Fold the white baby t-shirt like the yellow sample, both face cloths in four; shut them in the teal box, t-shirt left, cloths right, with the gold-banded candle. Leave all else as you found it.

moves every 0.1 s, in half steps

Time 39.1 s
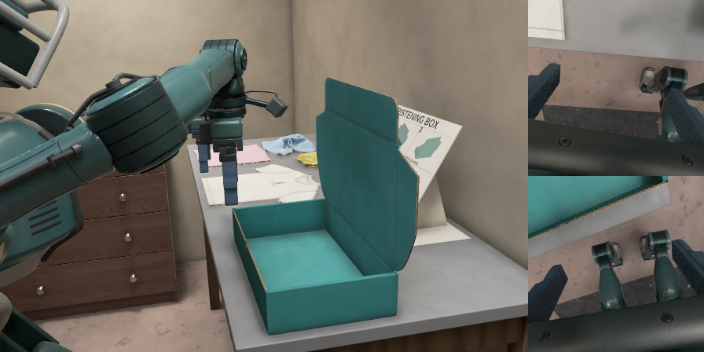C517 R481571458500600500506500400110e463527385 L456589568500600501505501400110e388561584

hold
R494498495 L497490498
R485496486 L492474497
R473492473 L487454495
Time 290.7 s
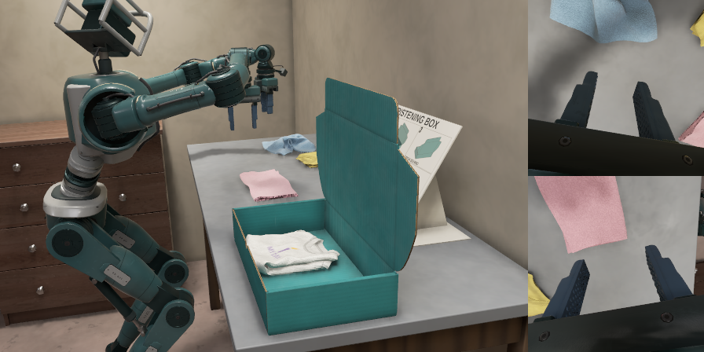C517 R478584651500600500403500477060e472542577 L498587733500600500542500409035e427549749

L534540489500478500500
L531542489500478500500
L527544491501480498500
L525546491501480498500
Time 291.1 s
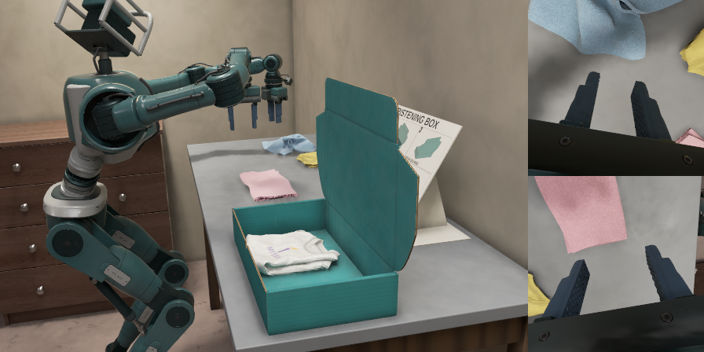C517 R478584651500600500403500477060e472542577 L504595731500600500554500416034e432552744

L521546493500480500500e514514483
L518546494500480500500
L515546497498478499500
L511550496500480497500
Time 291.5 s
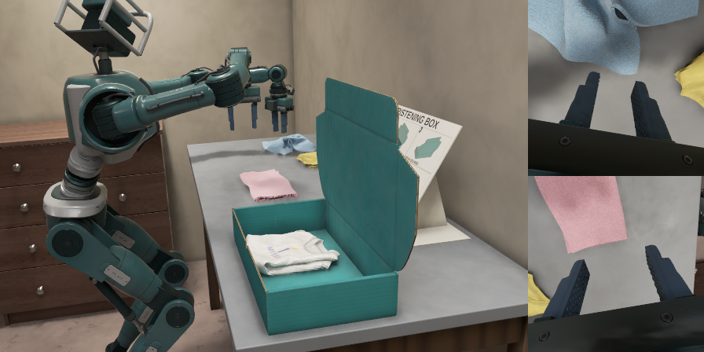C517 R478584651500600500403500477060e472542577 L509606729500600500568500426034e435556740

L507550498501482498500
L504550498500484500500
L503552500
L500556500
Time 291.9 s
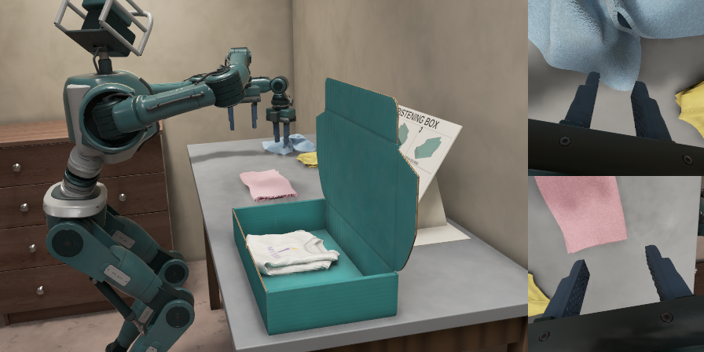C517 R478584651500600500403500477060e472542577 L510616729500600500575500434034e436562739

L500548500
L500534500
L500518500
L500506500
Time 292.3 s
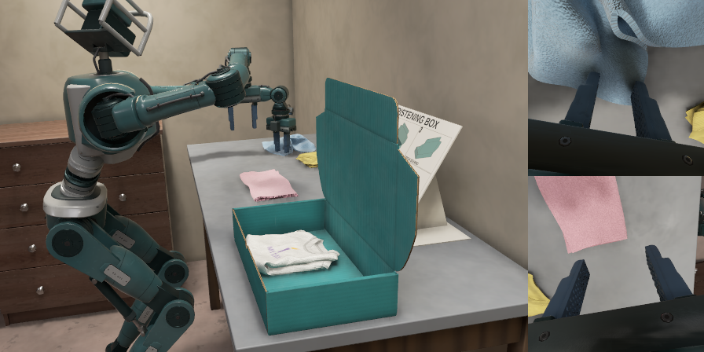C517 R478584651500600500403500477060e472542577 L510624729500600500575500434034e436565739

hold
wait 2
L500504500
L500506500
L500508500
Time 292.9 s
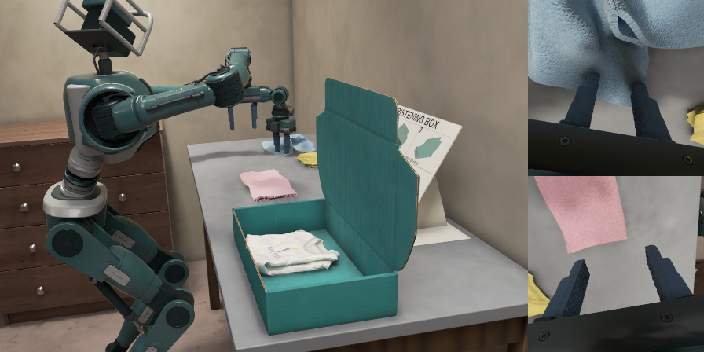C517 R478584651500600500403500477060e472542577 L510625729500600500575500434034e436566739

L500508500
L500510500
hold
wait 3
L500508500500500500490
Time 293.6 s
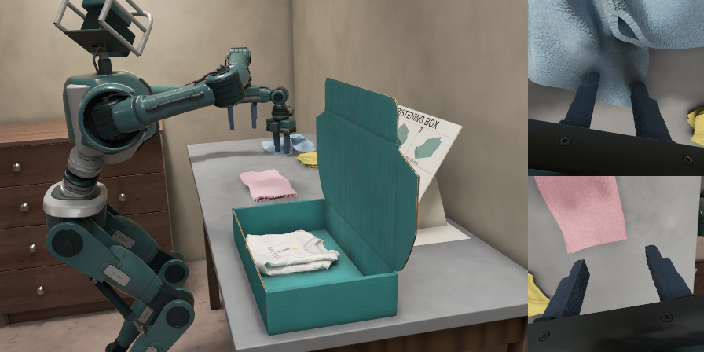C517 R478584651500600500403500477060e472542577 L510625729500600500575500434034e436566739

L500508500500500500490
L500508500500500500490
L500508500500500500490
L500508500500500500490
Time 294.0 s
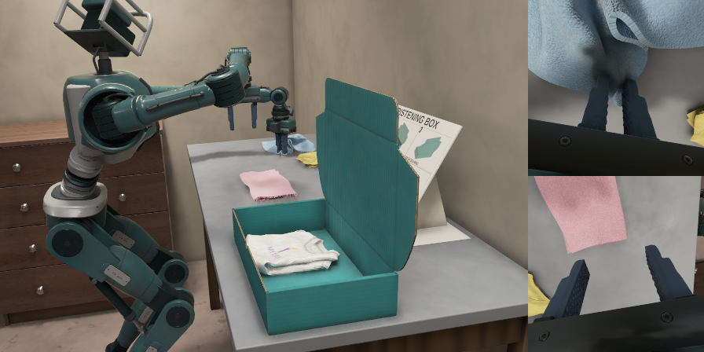C517 R478584651500600500403500477060e472542577 L510625729501600500575500434013e436566739

L500510500500500500492
L500510500500500500493
hold
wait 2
L499510502499500502490
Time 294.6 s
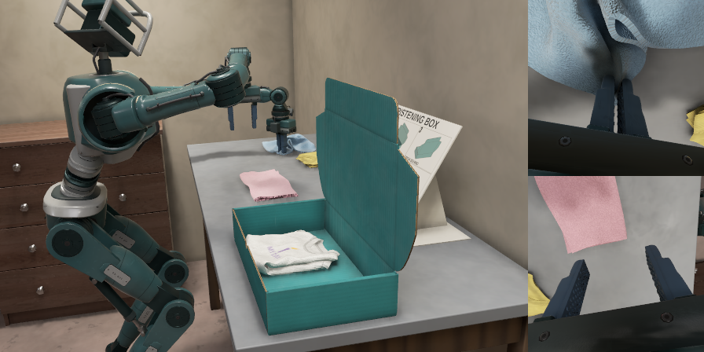C517 R478584651500600500403500477060e472542577 L510625729501600500575499434005e436566739

hold
hold
hold
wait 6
L490488503502506501500
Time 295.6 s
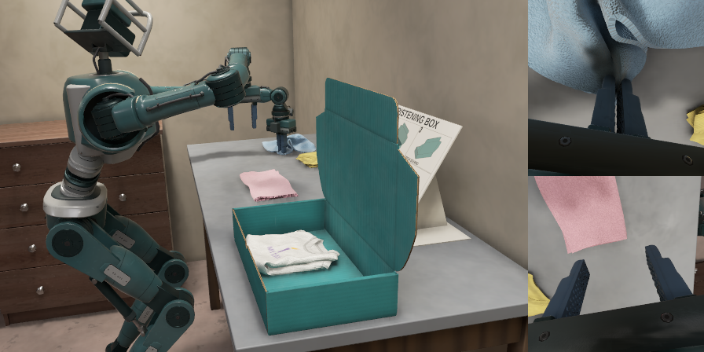C517 R478584651500600500403500477060e472542577 L510625729500600499575499434004e436566739

L480476502503512502500
L473476505502518501500
L469488501500522500500
L463494502499524502500
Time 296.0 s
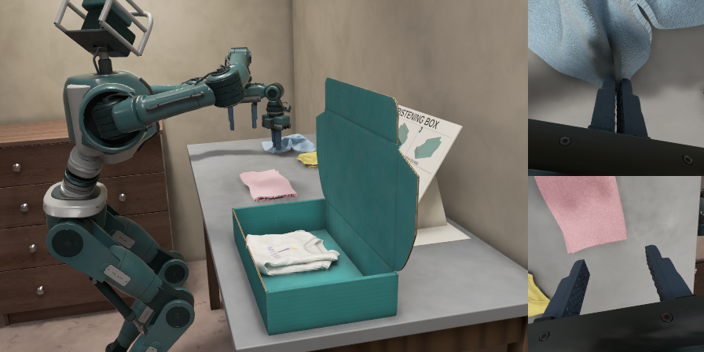C517 R478584651500600500403500477060e472542577 L504621729500600501566500425004e432564745

L457496499499528502500
L453496499499530502500
L450498499500532500500
L448498498502532501500
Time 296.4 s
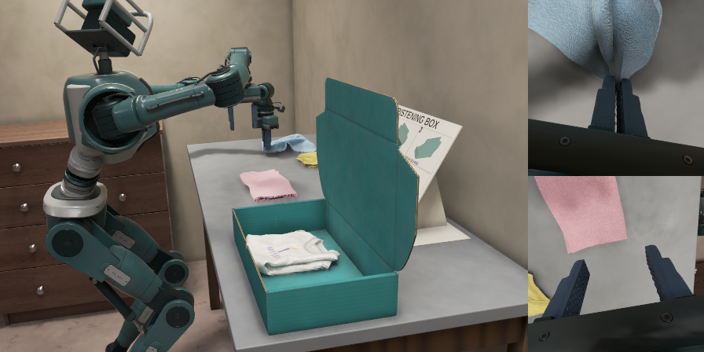C517 R478584651500600500403500477060e472542577 L494620729500600501548500412004e425565752

L448498498500532503500
L450498499499530502500e468492528
L452500500499530502500
L454498500500530500500
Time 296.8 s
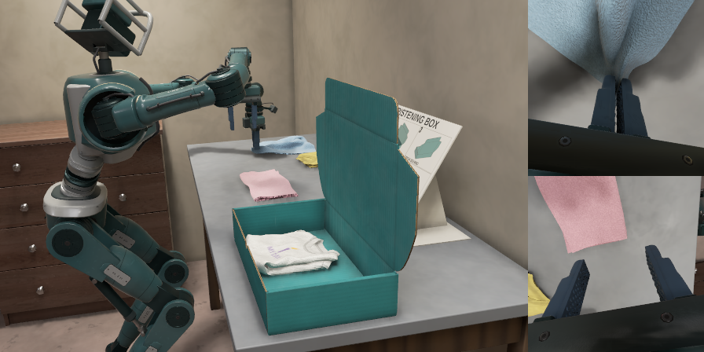C517 R478584651500600500403500477060e472542577 L484620729500600501528501404004e417564758

L453500499500530500500
L453500499499530502500
L453500499499530502500
L454498500500530500500
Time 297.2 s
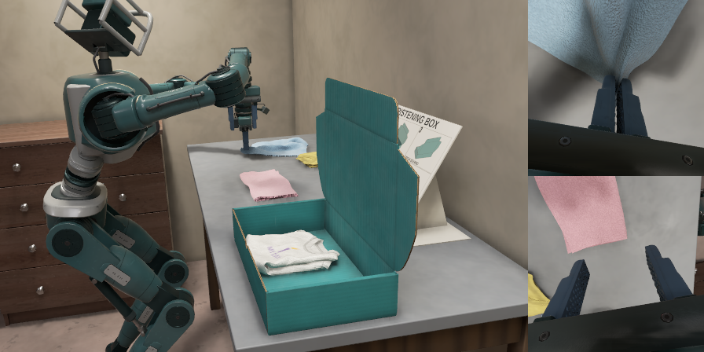C517 R478584651500600500403500477060e472542577 L475620728500600500510500400004e410564763

L453498501500530500500
L455500503500530503500
L456500504500530503500
L458500505500532500500
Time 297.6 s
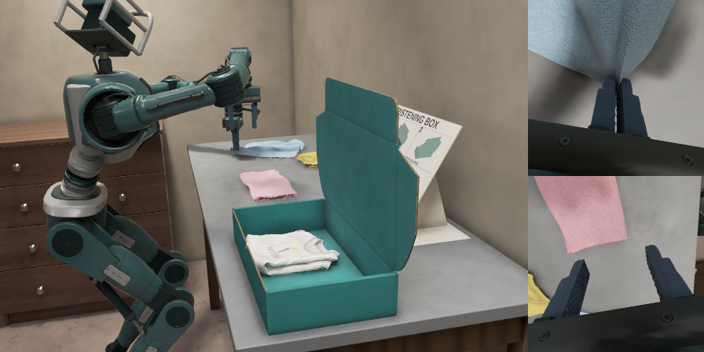C517 R478584651500600500403500477060e472542577 L465620729500600501485501401004e402564767

L458498508500532500500
L457498512500532500500
L459498516499534502500
L460498519499534502500
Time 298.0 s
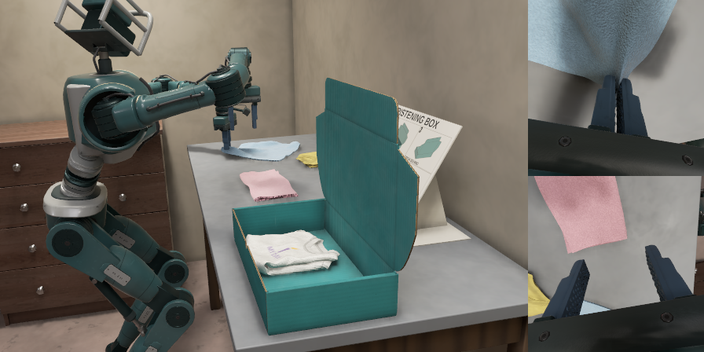C517 R478584651500600500403500477060e472542577 L456619731500600500462500407004e394563770

L460496522502534501500
L462496526502534501500
L462496529499534502500
L464496530499532502500
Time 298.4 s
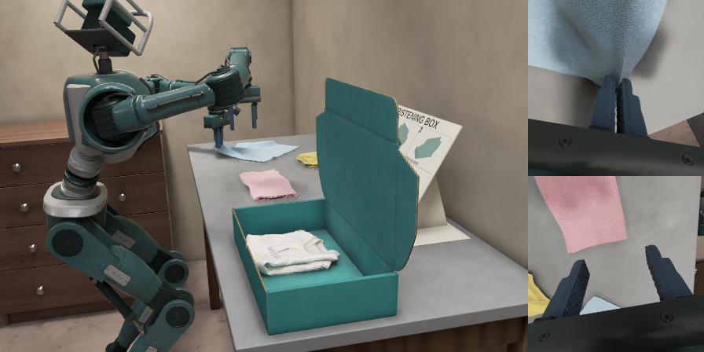C517 R478584651500600500403500477060e472542577 L448618737500600500442500419004e384562772

L467496530500530500500
L468494531502528501500
L468492534502528501500
L470490535500526500500
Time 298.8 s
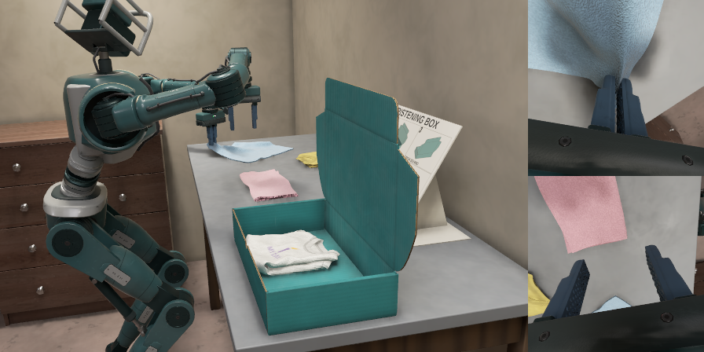C517 R478584651500600500403500477060e472542577 L441617743499600501426500432004e375561773

L470488538500524500500
L472486539500524500500
L476488537500522500500
L486492524500514500500
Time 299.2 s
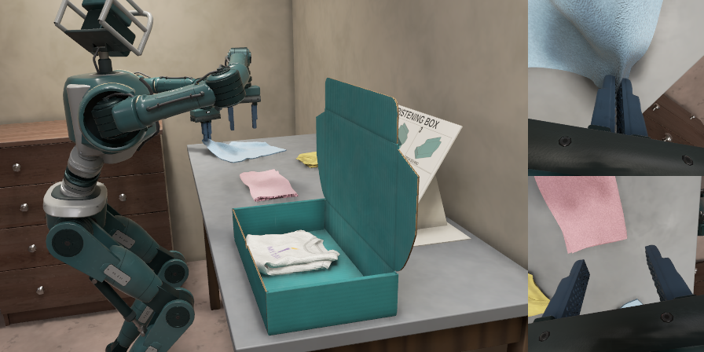C517 R478584651500600500403500477060e472542577 L436614750500600500417500445004e365560773

hold
hold
hold
hold
R494498511500492500540
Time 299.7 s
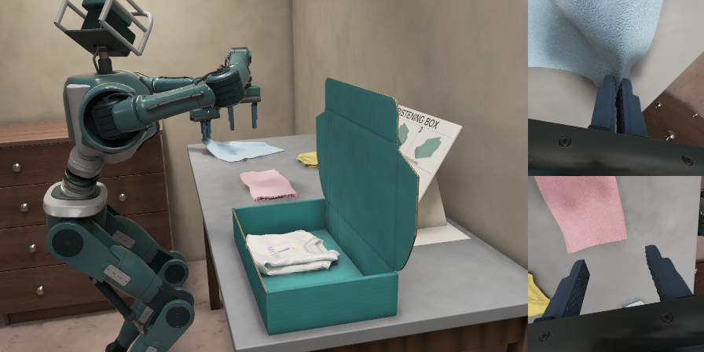C517 R478584651500600500403500477060e472542577 L436614751500600500416500445004e364560772

R488496521500482500500
R480492538500472500500
R477492548500464500500
R474490553500460500500
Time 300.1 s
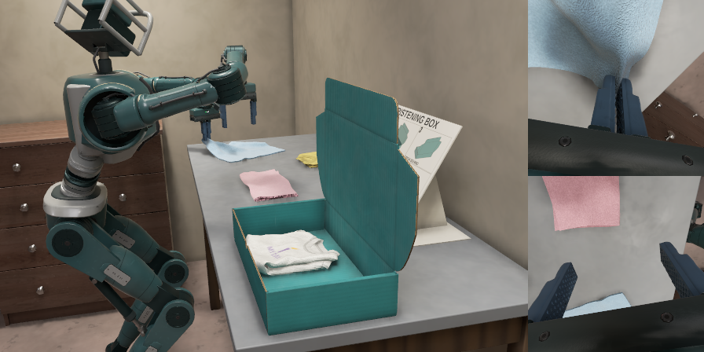C517 R474582659500600500410500456092e473541584 L436614751500600500416500445004e364560773

R474490553500460500500
R474490553500460500500
R474492553500460500500
R475492551500460500500
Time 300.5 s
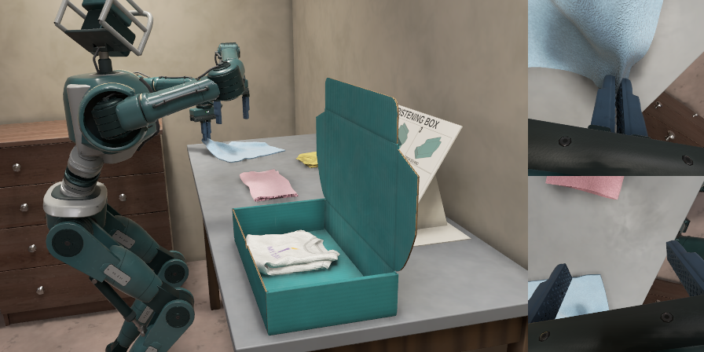C517 R468580670500600499426499432100e471540595 L436614751500600500416500445004e364560773

R475490551502460501500
R474490553502460501500
R474490553501460498500
R474490553501460498500
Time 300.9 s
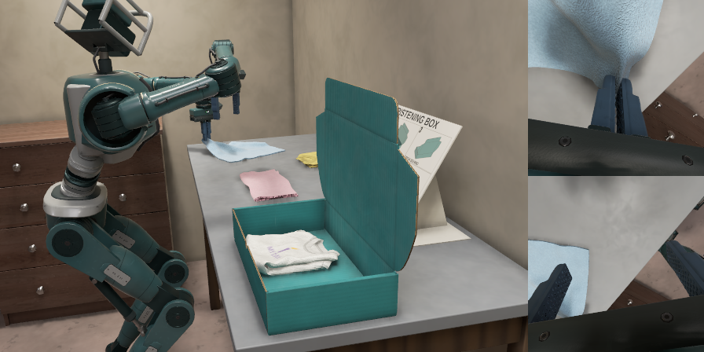C517 R462578681500600499449500414100e469539606 L436614751500600500416500445004e364560773

R474490553500460500500e476482550
R474492553500460500500e472474549
R474490553500460500500e470480551
R473490550502460501500
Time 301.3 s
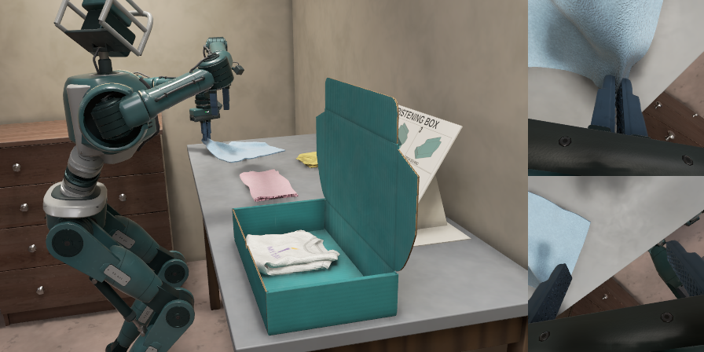C517 R457576692500600499476499403100e463535617 L436614751500600500416500445004e364560773

R473492550502462501500e470488548
R479494542501468498500e470480538
R485494532501478498500e476484527
R492496517500488500500
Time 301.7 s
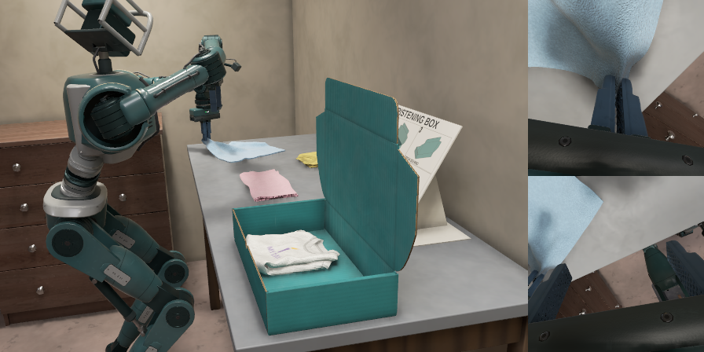C517 R453575699500600500495500400100e457533625 L436614751500600500416500445004e364560773

hold
hold
hold
R505502504502506501460
R510502510502514501460
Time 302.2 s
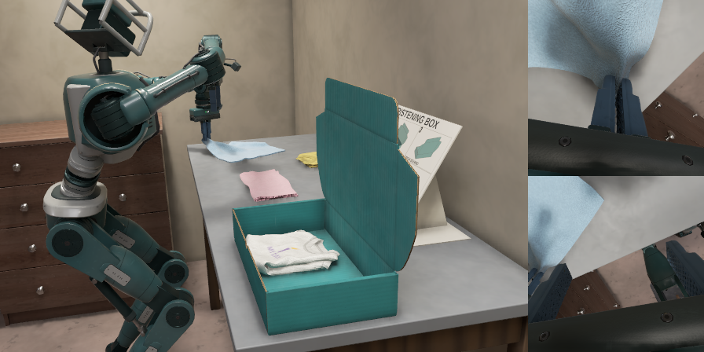C517 R453575700500600500496500400096e456533626 L436614751500600500416500445004e364560773

R515506517503522502460
R517512521502528504460
R518518519502532504460
R518524519502532504465
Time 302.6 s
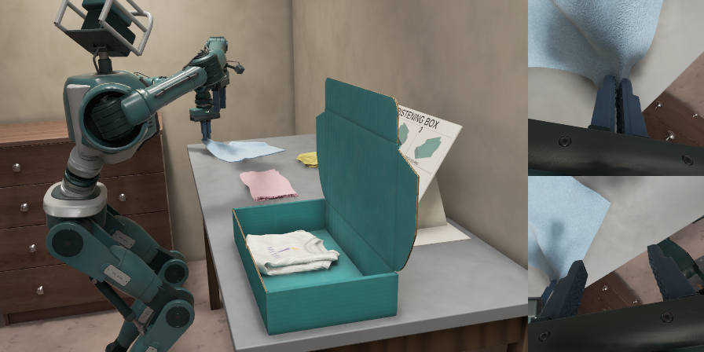C517 R456576703497600501480500402064e455535629 L436614751500600500416500445004e364560773

R516530518503532502500
R516534518503532502500
R515538517505532504500
R513542515503530505500
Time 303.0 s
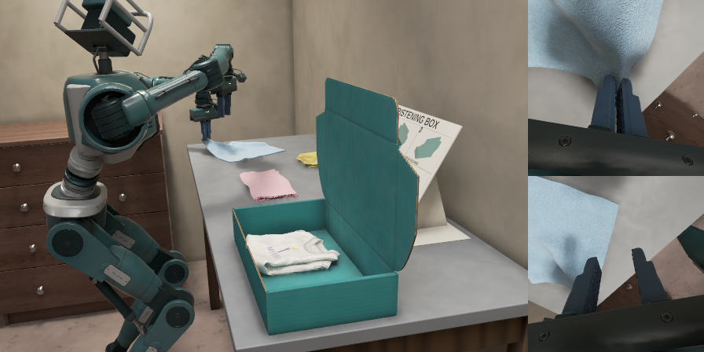C517 R459584707495600504455502411034e455539631 L436614751500600500416500445004e364560773

R512546514502530504500
R509548515502532504500
R509552512503532502500
R508554509503532502500
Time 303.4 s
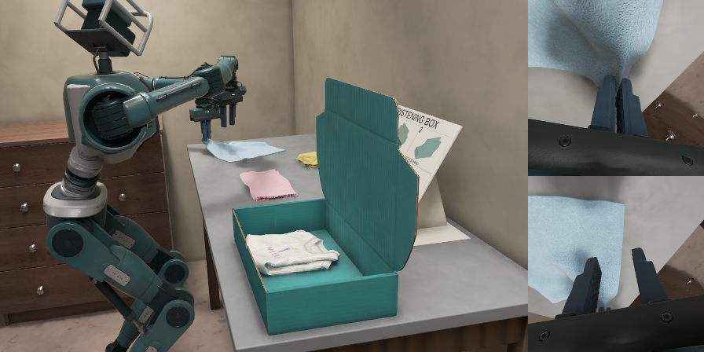C517 R461594710493600507436501423034e456544632 L436614751500600500416500445004e364560773

R507558508503532502500
R507558508503532505500
R503560505503530505500
R502562504503530502500
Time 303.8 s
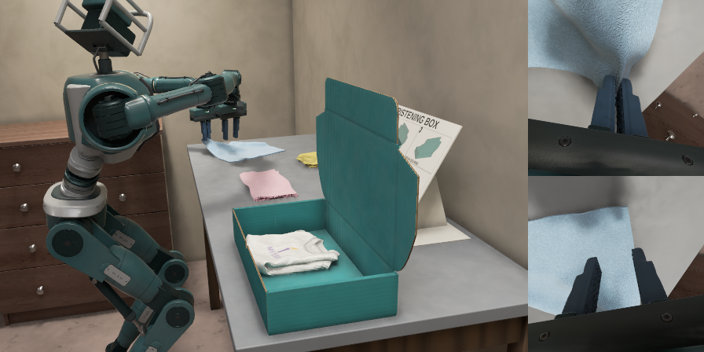C517 R463606712492599511420500440034e458551631 L436614751500600500416500445004e364560773

R500568503502522501500
R502572501502512501500
R500566500
R500552500
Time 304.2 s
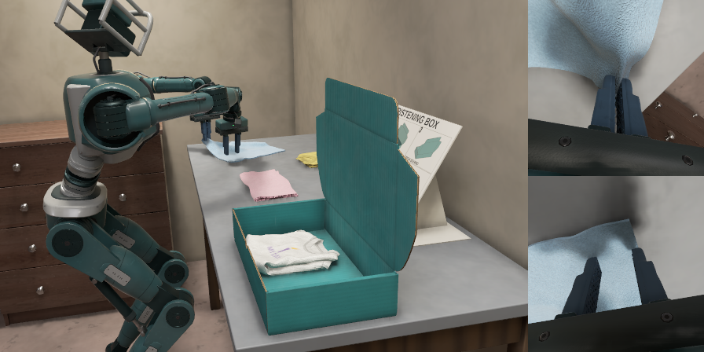C517 R463620712493599513414500449034e459558631 L436614751500600500416500445004e364560773

R500530500
hold
hold
hold
R500500500
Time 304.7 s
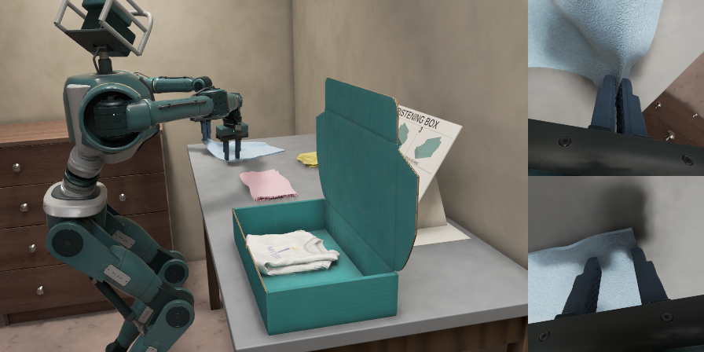C517 R463624712493599513414500448034e459560631 L436614751500600500416500445004e364560773

R500504500
R499506502
R499508502
R499508502
